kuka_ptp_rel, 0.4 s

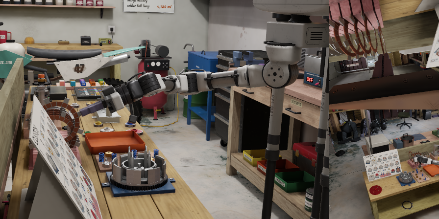R joints 59 78 -85 106 19 -64 66, 930 -95 181, 91 -19 -37, 19 98 -4, 1. Torso joints 673. Base. Camera 1329 1306 511, -43 -88 -22, -90 43 2

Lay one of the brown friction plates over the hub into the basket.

PTP_REL {A1 -1.46, A2 2.93, A3 -5.90, A4 7.55, A5 -6.92, A6 -8.67, A7 -4.09}
GRIP(0.4)
